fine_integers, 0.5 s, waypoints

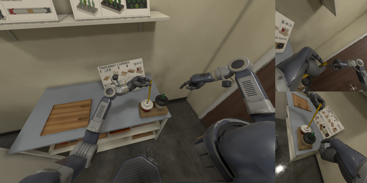R 409 -450 283, 0 0 -100, 72 69 0, 0, tips 33 78 95, 29 110 122, 6 40 64, -10 37 59, -22 37 55. L 485 -187 339, -43 -91 0, -91 43 1, 0, tips 15 -36 124, 16 -57 125, 7 -45 63, -10 -43 56, -22 -42 51. Base. Camera 109 -21 719, 64 -16 -75, -24 -97 0
40934,-45041,28340,-12310,-28894,24,0,3317,7768,9462,2881,10990,12155,558,4012,6359,-950,3745,5915,-2179,3729,5476,48464,-18680,33877,8812,-13793,8773,0,1522,-3611,12355,1602,-5715,12456,652,-4472,6289,-974,-4296,5576,-2195,-4195,5083,0,0,0

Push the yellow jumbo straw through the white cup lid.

40944,-45045,28330,-12314,-28895,35,0,3307,7765,9534,2873,10944,12143,561,4014,6350,-953,3754,5918,-2150,3738,5509,48477,-18640,33616,8807,-13805,8773,0,1604,-4565,12031,1770,-4637,12069,647,-4479,6290,-984,-4319,5561,-2137,-4118,5113,-1,-16,-1
